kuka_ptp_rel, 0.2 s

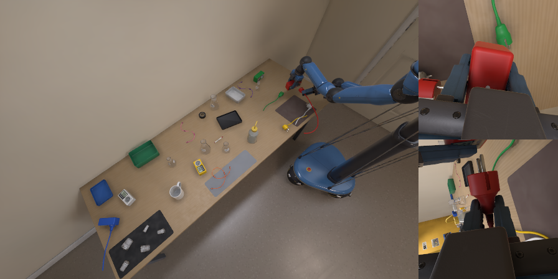R joints -23 -4 100 36 -40 37, 523 59 165, 61 66 -44, -12 -46 -88, 19. L joints -18 37 65 -7 -97 86, 644 63 170, 11 8 -99, 93 -35 8, 49. Torso joints 766. Base. Camera 159 1190 1257, 43 -24 -87, -62 -78 -9

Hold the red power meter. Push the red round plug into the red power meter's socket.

R: PTP_REL {A1 0.79, A2 0.68, A3 -0.59, A4 0.79, A5 -0.51, A6 -0.95}
R: GRIP(0.0)
L: PTP_REL {A1 0.06, A2 -0.56, A3 0.83, A4 -0.40, A5 0.00, A6 -0.32}
L: GRIP(39.1)
